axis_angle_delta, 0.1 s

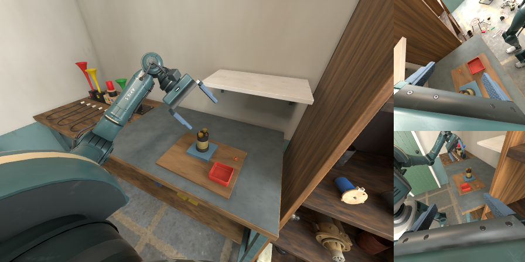R 384 -227 356, 13 89 -43, 99 -11 7, 110. L 470 275 295, 20 -72 -66, -69 37 -62, 110. Base. Head 34 36. Camera 102 48 537, 67 45 -59, 55 -83 0

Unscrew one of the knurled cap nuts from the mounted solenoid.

right position: 0.0 0.0 0.0
left position: 2.0 -1.2 -2.3; rotation: 0.65 -0.27 -0.71 12.7
